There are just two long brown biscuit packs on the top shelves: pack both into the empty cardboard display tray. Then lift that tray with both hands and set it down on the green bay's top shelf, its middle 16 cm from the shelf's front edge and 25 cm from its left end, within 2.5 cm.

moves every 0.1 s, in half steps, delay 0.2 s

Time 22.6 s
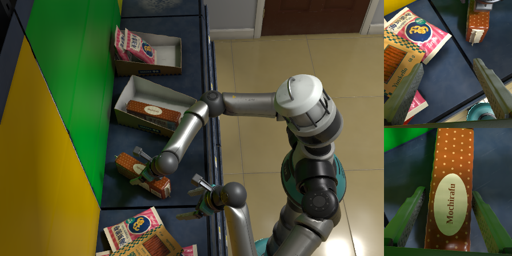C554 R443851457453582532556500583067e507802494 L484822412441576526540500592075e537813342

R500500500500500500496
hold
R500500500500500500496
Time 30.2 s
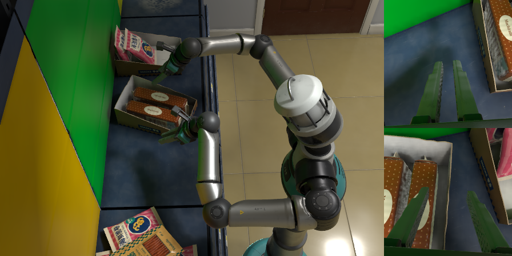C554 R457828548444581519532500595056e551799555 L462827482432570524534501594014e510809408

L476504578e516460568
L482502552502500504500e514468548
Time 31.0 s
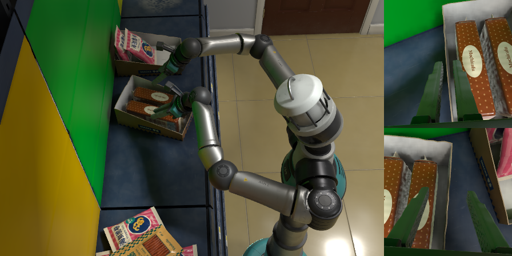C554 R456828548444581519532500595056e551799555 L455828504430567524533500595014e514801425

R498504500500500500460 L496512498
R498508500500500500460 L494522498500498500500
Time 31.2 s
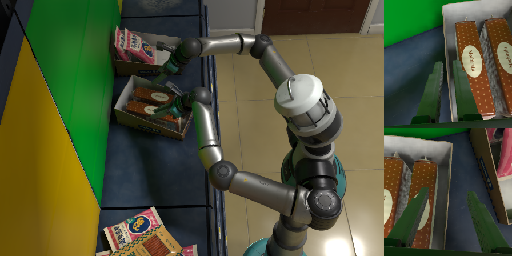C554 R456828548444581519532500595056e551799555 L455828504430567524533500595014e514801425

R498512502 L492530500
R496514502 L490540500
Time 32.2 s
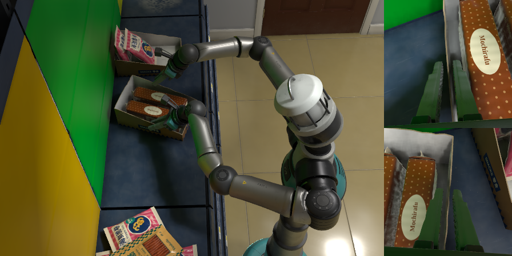C554 R454838549444581519532500595014e551802555 L450847504429567524532500595014e515811426

R494532502
R496522502
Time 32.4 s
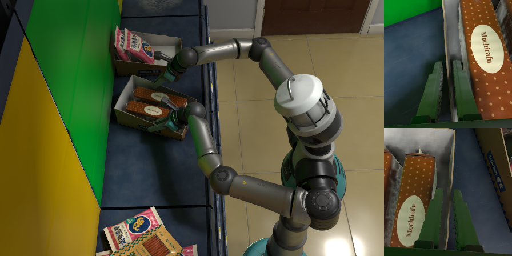C554 R453843549444581519532500595014e550803555 L450848504429567523532500595014e515811426

R498512502 L500500500
R498506500
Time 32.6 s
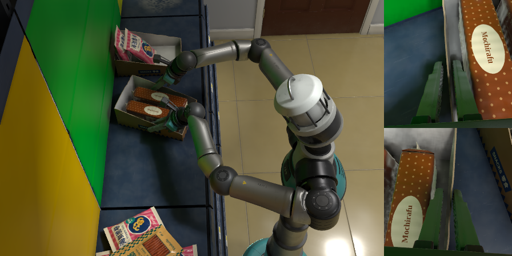C554 R452846549444581519532500595014e550803555 L450848504429567524532500595014e515811426

hold
hold
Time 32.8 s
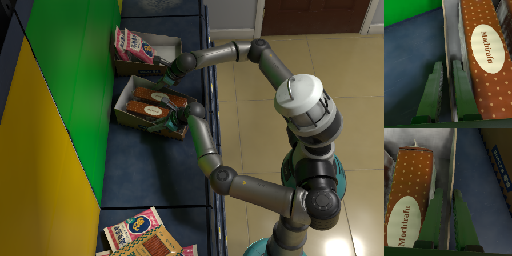C554 R452847550444581519532500595014e550804555 L450848504429567524532500595014e515811426

hold
R500500500500500500486 L500500500500500500486
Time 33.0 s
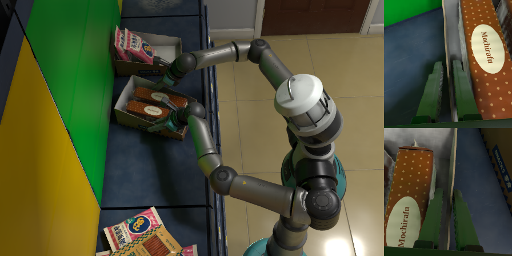C554 R452847549444581519532500595014e550804555 L450848504429567524532500595014e515811426

hold
hold
hold
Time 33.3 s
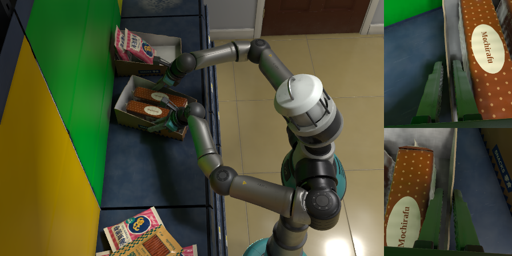C554 R452847549444581519532500595009e550804555 L450848504429567524532500595008e515811427

R502496498 L500496498
R500488496 L502490500
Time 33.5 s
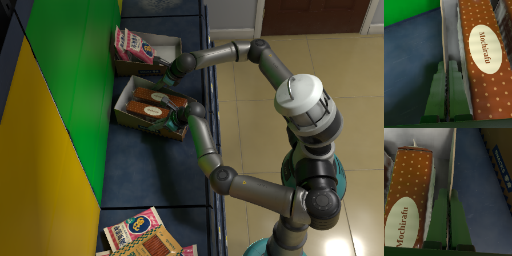C554 R452847549444581519532500595003e550804555 L450848504429567524532500595003e515811427

R500474494 L502476498
R502458492 L504460496
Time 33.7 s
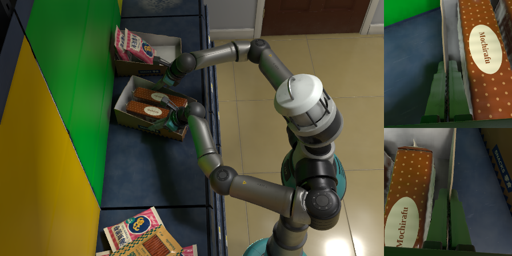C554 R452847549444581519532500595002e550804555 L450848504430567524532500595002e515811426

R504450484500498500500 L506450490500498500500
R502446476500496500500 L508448482500496500500
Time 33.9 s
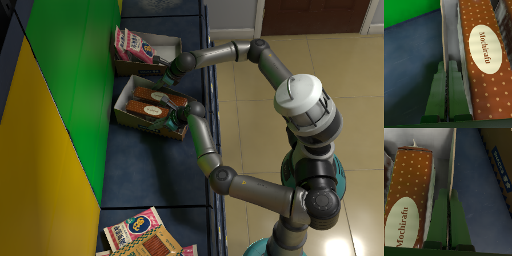C554 R451845549444581519532500595002e550803555 L450846504430567524532500595002e515810426

R500452464500492500500e492478494 L512454470500492500500
R500464452500486500500 L520466456500486500500
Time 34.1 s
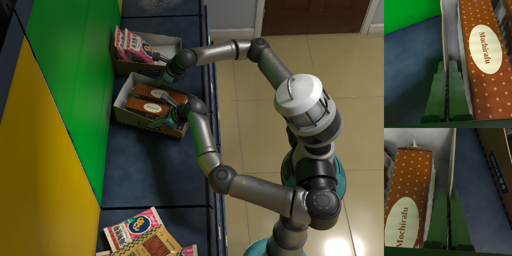C554 R452840548444581519532500595002e549802554 L451841503429567523531500595002e514808425

R500478440498482500500 L528478446500482500500
R500490430498478500500 L534490436500478500500
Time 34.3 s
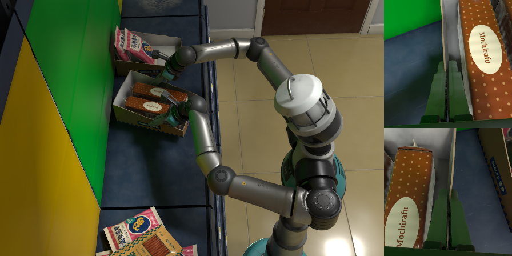C554 R452835545444581518529499596002e548800554 L452836500429567522529500596002e513806422

R498496424500474500500 L536496432500476500500
R500500422500474500500 L536500432500476500500e490486464
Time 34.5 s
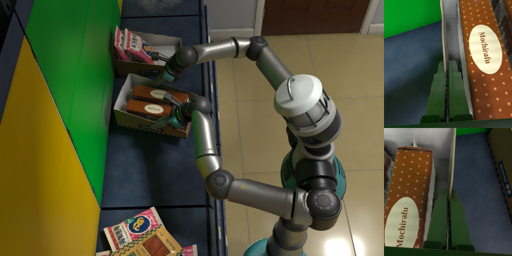C554 R452833537443581513521500598002e547799553 L455833492427567515521500598002e511805416

R500506428498478500500 L534506438498478500500e492482468
R502514438498482500500 L530514448498480500500e496488474
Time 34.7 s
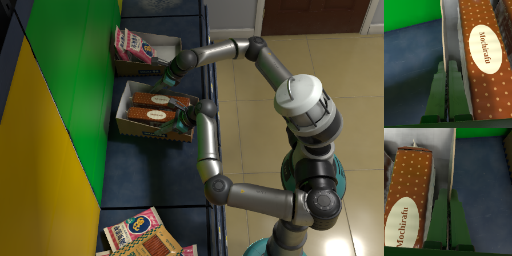C554 R451833529442581507511499599002e545799552 L459833485426567509511499599002e510804412

R502526452500486500500 L522526460500486500500e496494478
R504538466500492500500 L514538472500492500500e496502480
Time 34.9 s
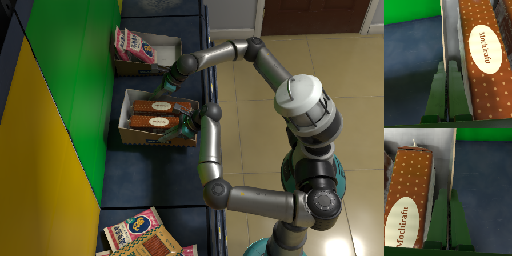C554 R451834521441581502504500600002e544799552 L463834478426567502503500600002e510803409

R504544478500496500500 L510544482500496500500e498510488
R504544486 L506544490
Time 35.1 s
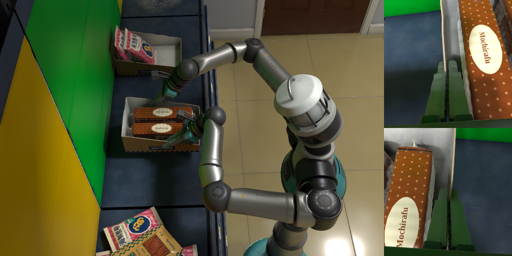C554 R452836518441581500500500600002e544799551 L464837475426567500500500600002e509802407

R502534494 L504536496
R502524496 L502526498
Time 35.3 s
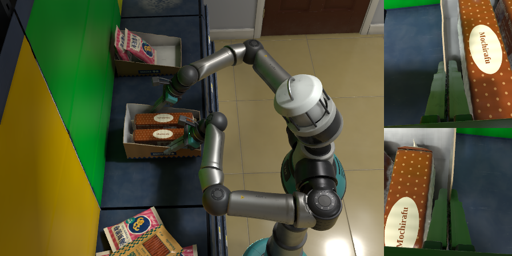C554 R452842515441581499498500600002e543803551 L466843472426567498498500600002e509805405

R502516498 L502518500
R502508500 L502510502
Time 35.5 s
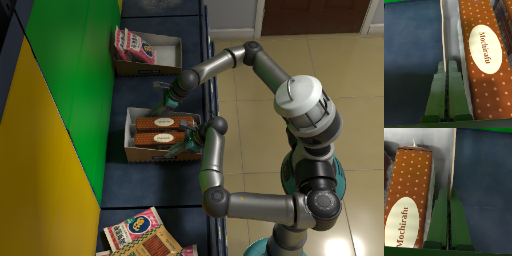C554 R452845514441581499498500600002e543803551 L466846472426567498498500600002e509806405

R502502500
hold
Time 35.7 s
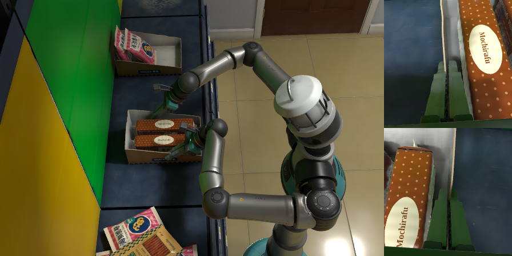C554 R452847514441581499498500600002e543804551 L466848471426567498498500600002e509807405

hold
R502500500500500500510 L500502502500500500510
L500502500
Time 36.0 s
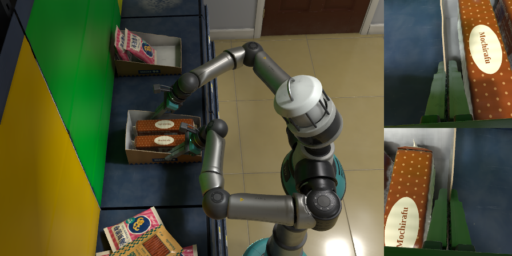C554 R452848514441581499498500600002e543804551 L466848471426567498498500600002e509807405

R500500504
hold
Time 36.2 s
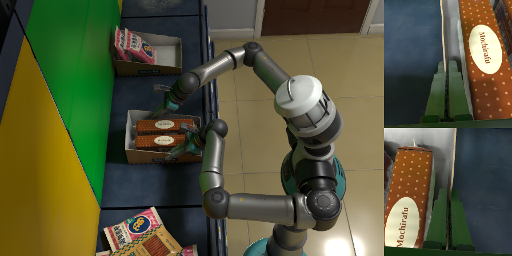C554 R452847514441581499498500600008e543804551 L466848472425567498498500600006e509807405

R502496502 L502496500
R506488500 L506486500
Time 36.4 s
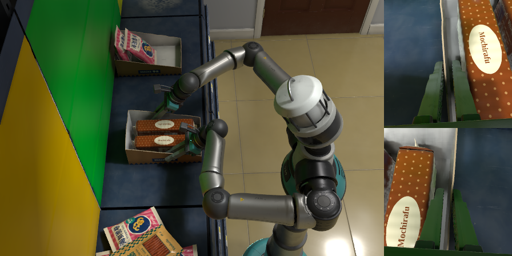C554 R452847514441581499498500600012e544804551 L466848472425567498498500600012e509807405

R512472500 L514470502e498472502
R520452502 L520454500e502452502
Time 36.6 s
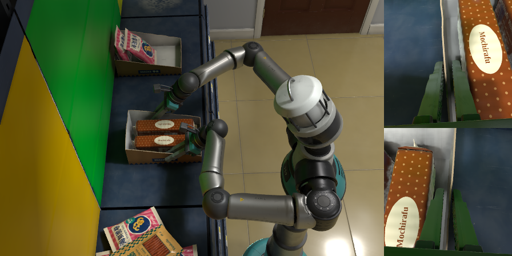C554 R453847514441581499498500600012e544804552 L466848472426567498498500600012e509807405

R526442502 L524444500e502450502
R526440502 L526440500e502458498
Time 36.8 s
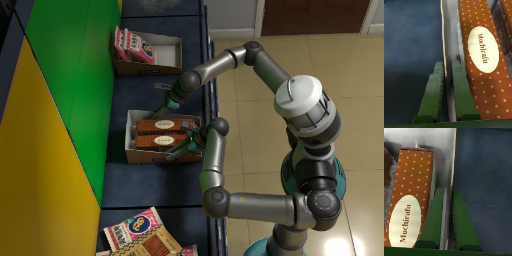C554 R454843514441581499498500600012e545801552 L468844472425567498498500600012e509801405

R522452502500500498500 L522450500e504458502
R514464500 L514466500e504462498
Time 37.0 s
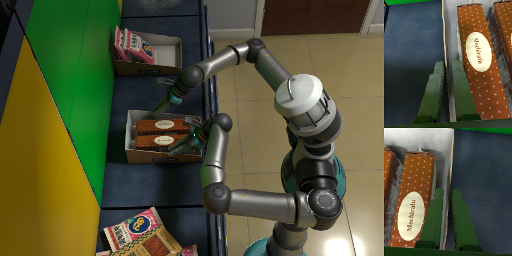C554 R457837514441581499498500600012e547800553 L471837472425567498498500600012e509797405

R508484500 L508486500e504474500
L502494500e502488500
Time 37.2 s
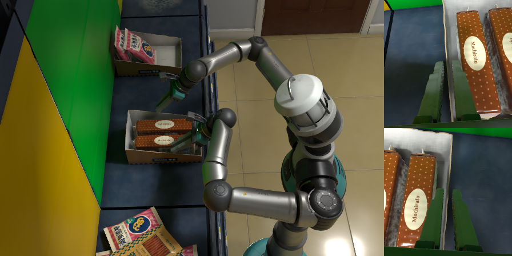C554 R459831514441581499498500600012e547798553 L473832472425567498498500600012e510792405

hold
hold
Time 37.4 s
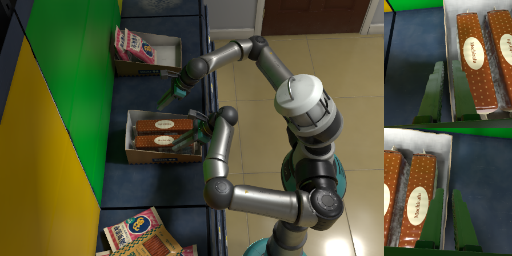C554 R460830514441581499498500600012e547798553 L473831472425567498498500600012e510791406

R504496502500500500540 L506496496500500498540
R512490508500500500540 L514490490500500496540
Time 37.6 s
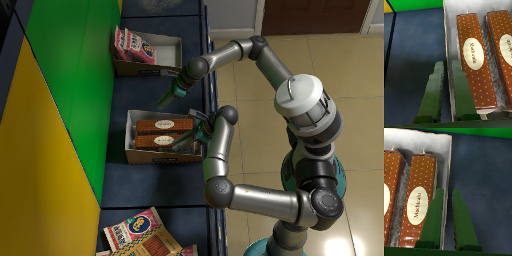C554 R460830515441581499498500600012e547798553 L473831472426567498498500600012e510791406

R524482518500500500540 L526482482500500492540e502480482
R536474528500500500540 L536478474500500488540e508456476
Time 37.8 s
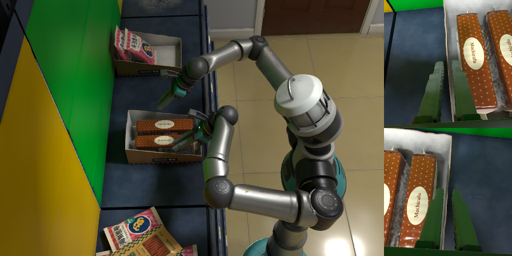C554 R460829515441581499498500600019e549798554 L474830471426568498498500600018e510790405

R548468534500500500540 L548470468500500484540e514440472
R552462538500500500539 L556466464500500480539e518436466
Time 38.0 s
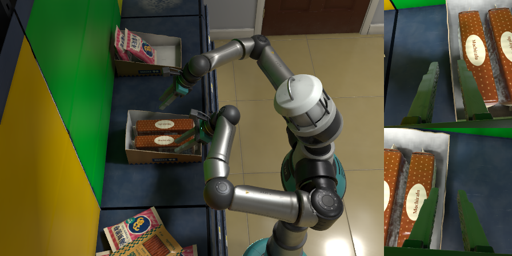C554 R463827517441581499498500600037e552798555 L478828469429570499498500600036e511786402

R548466536 L554468466500500482500e520442468
R538472530 L544474472500500486500e514464474
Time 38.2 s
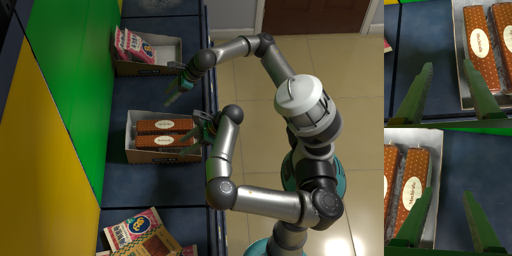C554 R469823521441581499498500600055e558798558 L483825465433574499498500600054e513779398

R526482520 L530482482500500490500e510478482
R516490512 L516490488500500494500e508484488
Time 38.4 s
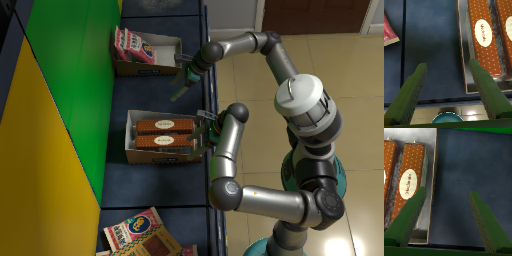C554 R474820525441581499498500600073e562798559 L489821462438578499498500600072e515774395

R506494506 L506496494e506490494
L500498498500500498500
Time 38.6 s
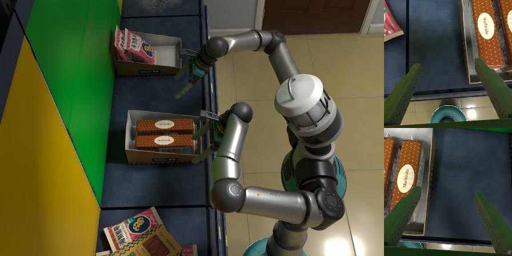C554 R477818527441581499498500600080e564798559 L492820460440580499498500600080e516773394

hold
hold
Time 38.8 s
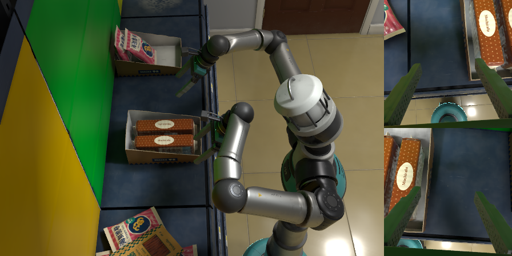C554 R477817527441581499498500600080e564798559 L492819459441581499498500600080e516772393

hold
hold
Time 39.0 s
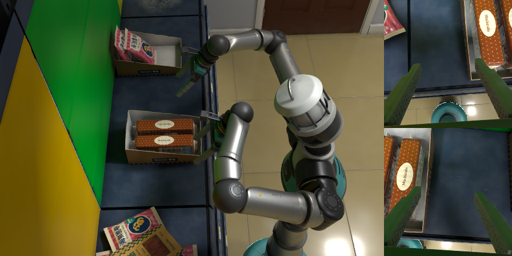C554 R477817527441581499498500600080e564798559 L492819459441581499498500600080e516772393

hold
hold
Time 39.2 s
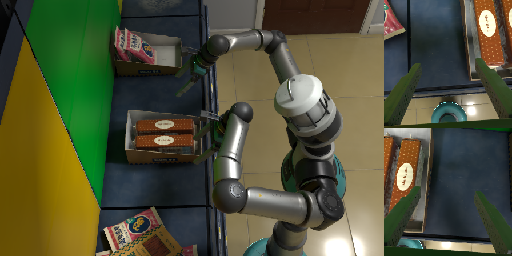C554 R477817527441581499498500600080e564798559 L492819459441581499498500600080e516772393

hold
hold
